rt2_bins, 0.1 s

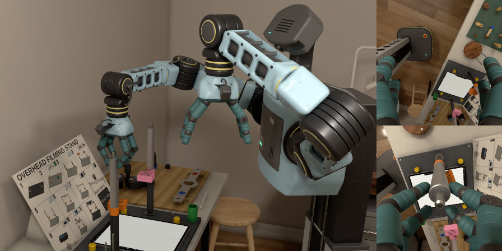R 532 -78 333, 0 0 -100, 85 -53 0, 22, tips 19 -19 131, 19 20 132, -19 17 131, -19 -18 131. L 312 236 512, 0 0 -100, 100 0 0, 112, tips 19 66 131, 19 -66 131, -19 -66 131, -19 66 131. Base. Camera 484 1159 820, -12 -95 -29, -99 11 4

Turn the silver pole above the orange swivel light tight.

0 127 130 128 128 128 99 248 128 136 123 128 116 119 128 117 119 128 139 119 128 128 128 128 128 128 0 128 128 128 128 128 128 128 128 128 128 128 128 128 128 128
